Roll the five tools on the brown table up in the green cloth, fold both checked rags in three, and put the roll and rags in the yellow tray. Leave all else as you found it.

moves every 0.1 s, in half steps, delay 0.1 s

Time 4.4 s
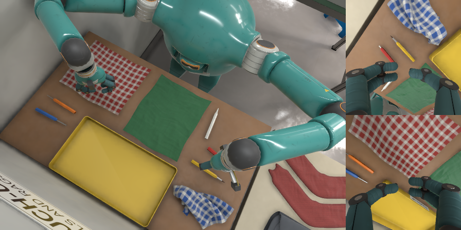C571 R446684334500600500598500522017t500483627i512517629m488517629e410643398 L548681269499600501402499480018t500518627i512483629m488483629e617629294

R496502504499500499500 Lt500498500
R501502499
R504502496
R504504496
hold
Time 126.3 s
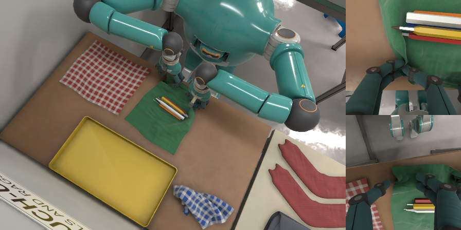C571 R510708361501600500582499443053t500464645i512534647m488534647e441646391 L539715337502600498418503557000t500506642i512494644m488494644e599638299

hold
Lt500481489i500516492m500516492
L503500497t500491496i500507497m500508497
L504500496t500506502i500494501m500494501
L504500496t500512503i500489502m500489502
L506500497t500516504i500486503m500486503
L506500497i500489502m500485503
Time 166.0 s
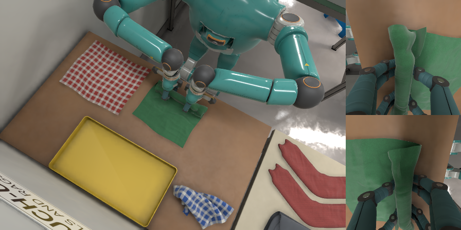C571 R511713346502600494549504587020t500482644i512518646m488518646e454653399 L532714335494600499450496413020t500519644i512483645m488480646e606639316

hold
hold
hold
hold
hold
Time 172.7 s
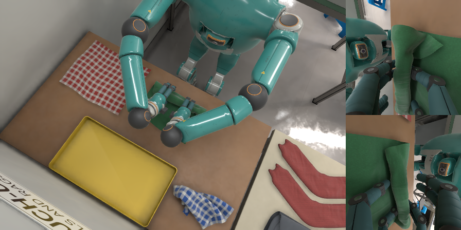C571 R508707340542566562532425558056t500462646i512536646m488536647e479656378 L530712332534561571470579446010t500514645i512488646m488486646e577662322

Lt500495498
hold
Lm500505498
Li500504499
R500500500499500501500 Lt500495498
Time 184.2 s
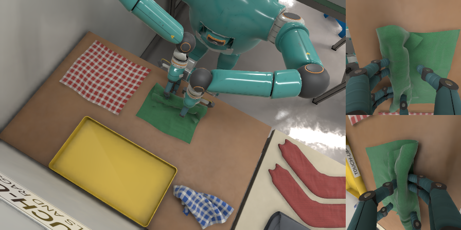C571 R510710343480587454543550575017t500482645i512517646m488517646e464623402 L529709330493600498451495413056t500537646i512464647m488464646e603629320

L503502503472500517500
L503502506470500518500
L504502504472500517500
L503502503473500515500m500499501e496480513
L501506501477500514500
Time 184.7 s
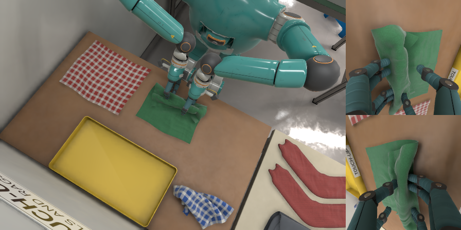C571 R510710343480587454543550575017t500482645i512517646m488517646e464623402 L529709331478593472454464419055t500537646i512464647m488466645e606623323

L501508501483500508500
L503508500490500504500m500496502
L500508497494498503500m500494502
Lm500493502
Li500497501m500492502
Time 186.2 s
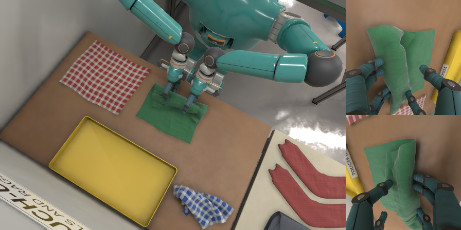C571 R510709343482589458544545578044t500469646i512530647m488529647e464623403 L530707331474590464456456422078t500544646i512451647m488447647e606620325

R499498499506498497500 L501494499504500496500i500506500m500509500e504510493
R499498499504498499500 L501494501i500506500m500513500e503506497
R500500500503500497500 L500496500
Lm500506500
hold
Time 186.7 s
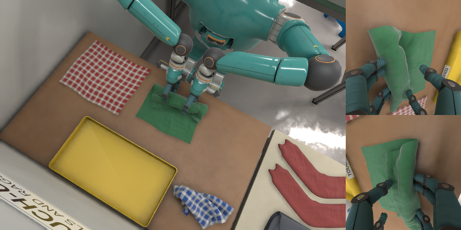C571 R510709343485591462545541580045t500468646i512530647m488530647e463623403 L530706331476591466455459421071t500544646i512456647m488455647e607623323

hold
Lm500501500
Rt500496500i500504500m500504500 L500500500501500499500t500505500i500496500m500496500
R499498501503500500500t500488500i500512500m500512500 L501498501504500499500
R497494500506500497500t500483500i500517500m500517500 L503496500506500497500i500496500
R496486501511500494500 L507492499511500494500
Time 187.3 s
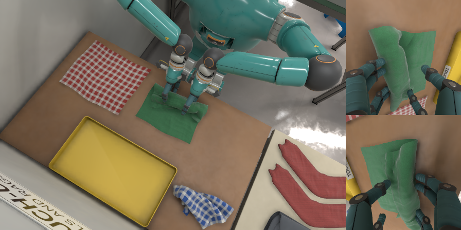C571 R510709343485592463545539580058t500462646i512537647m488536647e463623403 L530706331477592468454461420077t500548646i512454647m488453647e607622323

R494482503517500492500 L509488497516500490500
R493478501520500489500 L511484497521498488500
R491476503523500486500 L511482497524498488500
R491474503526500486500 L513482496524500488500
R494472503524500488500 L513484499524500488500
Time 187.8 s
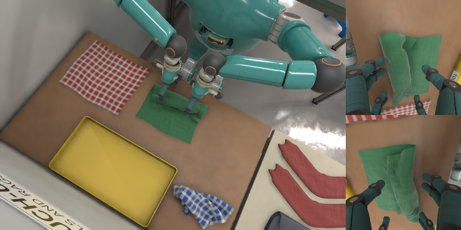C571 R508703344495598480548520585079t500451646i512548647m488547647e460624406 L533702331486598485452480414079t500549646i512452647m488453647e611623322

R494476503521500488500 L513486499521500488500
R494480503519500490500e500502497 L510486499520500489500
R496486501513500493500e503498497 L506490500514500492500
R499492501507500496500 L504494499507500496500
R499498501504500499500
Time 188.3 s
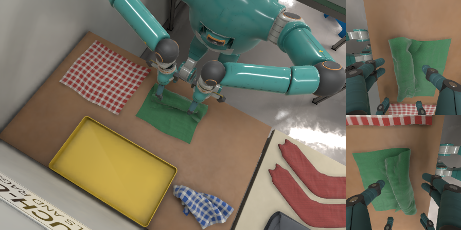C571 R507698345504600496549502587079t500451646i512548647m488547647e460625406 L536699331495600502451500413079t500549646i512452647m488453647e612626321

L500498500501500499500
hold
hold
R500502497t500501500i500499500 L497504500499498501500t500499500i500501500m500501500
R503508494500498500500 L496510501499496501500
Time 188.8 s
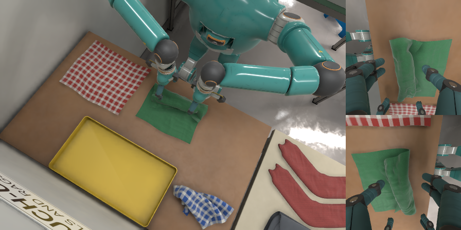C571 R507698345504600497549500587079t500451646i512548647m488547647e460625405 L536698331496600503451501413079t500549646i512452647m488453647e612626321

R506516492497494500500 L491516503499494501500
R509522489497490500500 L487522504497490503500
R510528487497486500500 L486530505496488501500
R510530485496486501500 L484534507496486501500
R509534486496490501500 L486534505497488503500e477502503
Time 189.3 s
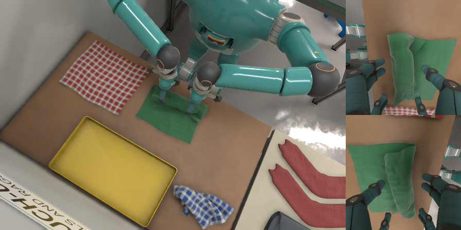C571 R509703342504600496541502591078t500452646i512547647m488547647e461627402 L533704332495600500459498409078t500548646i512453647m488453647e609627320

R506534492499494501500 L490534504499492501500
R504532496500496500500 L496532501
R501530499e502508493 L499530501
R500522500 L499522499
R500512500 L499512499
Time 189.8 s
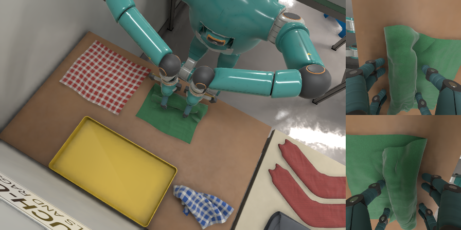C571 R510712340504600495537503593078t500452646i512547647m488547647e462631398 L531713333494600499463497407078t500548646i512453647m488453647e604629320

L500506500
hold
hold
R500502500t500502500i500498500m500497500 L500500497t500498500i500502500m500502500
R500502497t500503500m500498500 Lt500497500i500503500
Ri500497500m500497500 L499500496t500493500i500506500m500505500
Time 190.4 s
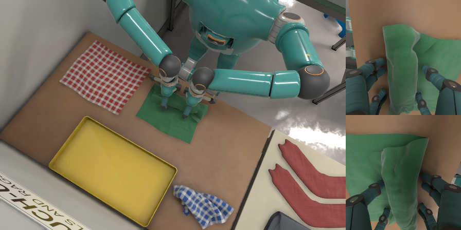C571 R510713340504600495537503593078t500452646i512547647m488547647e462632398 L531714333494600499463497407077t500548646i512453646m488453647e604630320

R499500496t500501500i500499500m500499500 L499500496m500505500
Rt500504500i500496500m500496500 L499500496t500492500i500507500m500507500
R499500496t500503500i500495500m500495500 L499500496i500506500m500506500
R499500496t500504500 Lt500492499i500508499m500508499
R499500496t500505500i500495500m500495500 L499500496
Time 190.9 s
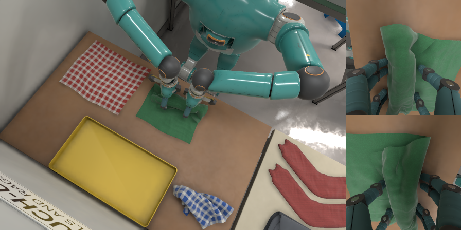C571 R509713339504600495537503593069t500457646i512543647m488543647e462632398 L531714332494600499463497407061t500539646i512461646m488461647e604630319

R499500496i500495500m500495500 Lt500492499i500508499m500508499
R499500496t500505500i500495500m500495500 L499498496t500499500i500501500m500501500
R497500497t500505500i500495500m500495500 L499498496t500496500i500503500m500503500
R497498497t500505500i500495500m500495500 L499500496t500500501i500501501m500502501
R499498496t500505500i500495500m500495500 L499500496t500498500m500502500
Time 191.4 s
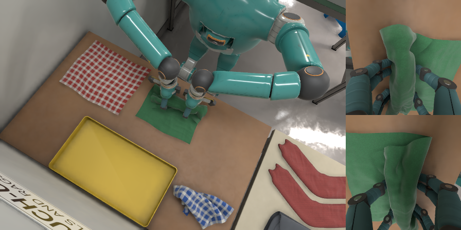C571 R509713338504600495537503593056t500463646i512536647m488536647e462633397 L531714331494600499463497407047t500532645i512468646m488467646e604630319

R499500496t500503500i500498500m500498500 L499500496t500494499i500504500m500505500
R499502496t500506499i500495499m500495499 L497500497t500491498i500507499m500507499
R499500496t500510498i500492498m500492498 L497500497
R499500496 L499500496t500494499i500506499m500506499
R497500497t500508498i500493499m500493499 Lt500495499i500505499m500506499
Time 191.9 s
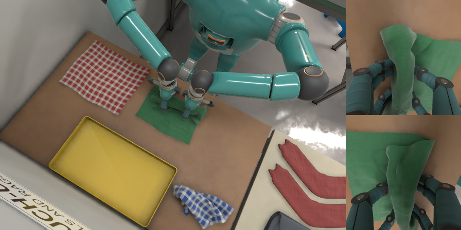C571 R509713337504600495537503593042t500471645i512530646m488529646e463633397 L530714330494600499463497407033t500524644i512474646m488473646e604631319

Rt500506499i500494500m500495500 L500500497i500504500
Ri500494500m500495500 Lt500498500m500504500
R500500500t500504500i500495500m500496500 Lt500500501i500501501m500502500
Rt500502500 Lt500501502i500500501m500501501
Ri500498500m500499500
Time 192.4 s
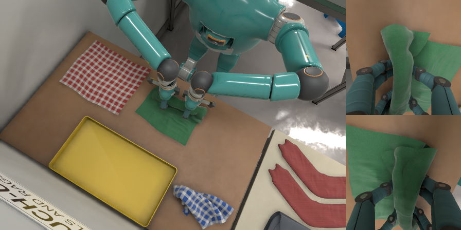C571 R508713337504600495537503593026t500479644i512522646m488522645e463633397 L530714329494600499463497407025t500520643i512479645m488477646e604631319

Rt500500501i500499500
Rt500499501m500500501
Ri500500501m500501501
hold
hold
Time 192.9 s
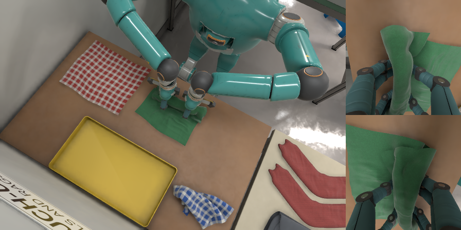C571 R508713337504600495537503593027t500477645i512522646m488522646e463633397 L530714329494600499463496407026t500521645i512478646m488477646e604631319

hold
hold
R501500501 L500500503 B501500500
R503500506 L503500506 B503500500
R506500509 L506502509 B505500500
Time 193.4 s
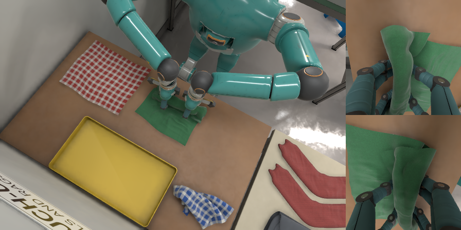C571 R509713337503600495537503593028t500477645i512522647m488522646e463633397 L530714329494600499463496407026t500521645i512478646m488477646e604631319

R506500511 L506502511 B506500500
R508500514 L508500514 B508500500
R510500516 L510500519 B510500500
R511502520 L511502520 B511500500
R512502521e498492507 L511502520 B512500500
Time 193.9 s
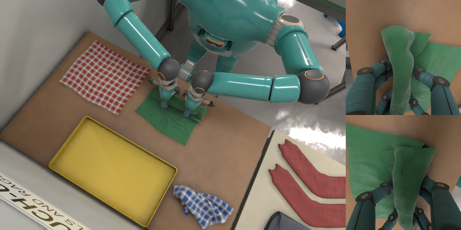C571 R509713337503600495537504593028t500477645i512522647m488522646e460632394 L530714330494600499463496407026t500521645i512478646m488478646e603630316

R512500524e500488508 L514500523 B514500500
R514500526e498492507 L514500526 B515500499
R514500526e496490510 L514500526 B515500499
R517500528 L515500527 B516500500
R517500528 L517502528 B516500500
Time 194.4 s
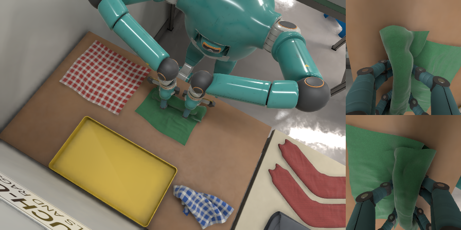C571 R508713337504600495537503593028t500477645i512522647m488522646e456630390 L530714330494600499463496407026t500521645i512478646m488478646e601628310

R515502527 L518502527 B516500500
R515500527 L517500528 B516500500
R517500528 L515500527e501486507 B516500500
R515500527 L514502526 B516500499
R514500526 L514500526 B515500500
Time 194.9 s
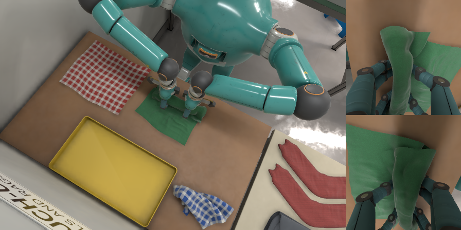C571 R509713337504600495537503593028t500477645i512522647m488522646e451628384 L530714329494600499463496407026t500521645i512478646m488478646e597626303

R514500523500498500500e504486504 L514500526500500500500 B514500500
R512500521e504486504 L512500521 B512500500
R511500520 L511500520 B511500500
R510500519 L510500519 B510500500
R508500514 L508502514 B509500500
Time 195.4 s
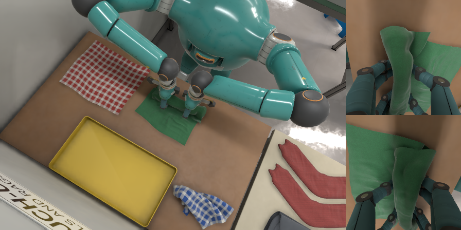C571 R508713337504600495536504593028t500477645i512522647m488522646e449626378 L530714330494600498463496407026t500521645i512478646m488478646e594624298

R506500511 L507502510 B507500500
R504500510 L506500509 B505500500
R503500506 L503500506 B503500499
R503500503
hold
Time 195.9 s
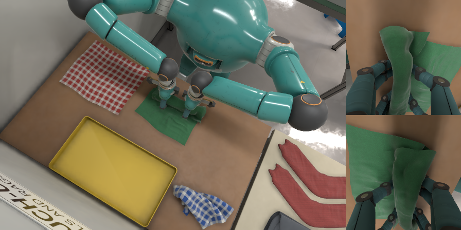C571 R508713337504600495537503593028t500477645i512522647m488522646e447625376 L530714329494600499463496407026t500521645i512478646m488477646e592624295

L501500501
hold
hold
hold
R499498496510500496500 L500498497511500494500
R497494494523500492500t500499500 L497494494524500490500t500501500i500499500m500499500
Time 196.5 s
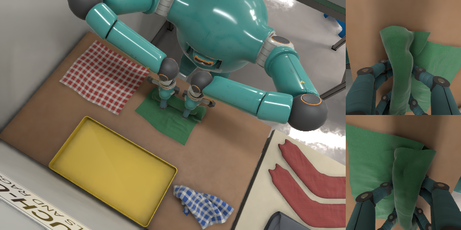C571 R508713337504600495537503593028t500477645i512522647m488522646e447625376 L530714330494600499463496407026t500521645i512478646m488477646e592624295

R499494493527500490500t500498501i500502500m500502500 L496494493528500489500t500503500i500498500
R499494493527500490500t500497501i500503500m500503500 L496494493526500489500t500505500i500497500m500498500
R499494493527500488500 L497494494526500489500m500498500
R496494493527500488500t500498500 L499494493526500489500
R496494493526500489500e507518482 L497496491526500489500
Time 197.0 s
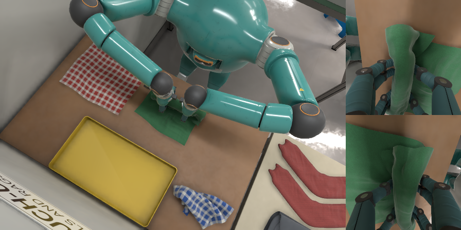C571 R508711336513598518536479591033t500475646i512524647m488524647e446631372 L529712329503598522464521409032t500525645i512476646m488476647e594630292

R499494493526500489500 L497496491528500489500
R497496491527500490500 L496496493527500490500
R497496491527500490500 L496496493526500489500
R497496491526500489500 L497498491526500489500
R496496493526500489500 L497498491526500489500
